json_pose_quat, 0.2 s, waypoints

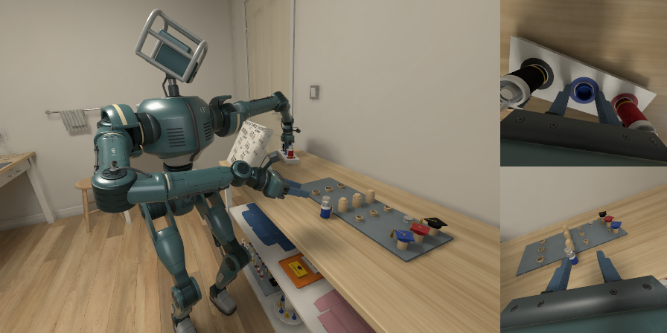R 511 144 165, 46 80 -39, 86 -51 -2, 49. L -37 772 40, 0 0 -100, 87 -50 0, 45. Base. Camera 881 -393 484, -70 62 -34, 68 73 -5
{"right": {"position": [0.511, 0.144, 0.165], "rotation": [0.283, -0.725, -0.408, -0.477], "gripper": 0.049}, "left": {"position": [-0.037, 0.772, 0.040], "rotation": [0.001, 0.865, 0.502, 0.000], "gripper": 0.045}, "base": [0.000, 0.000, 0.000]}

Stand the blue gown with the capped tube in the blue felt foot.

{"left": {"position": [-0.035, 0.771, 0.071], "rotation": [0.001, 0.872, 0.490, 0.000]}}
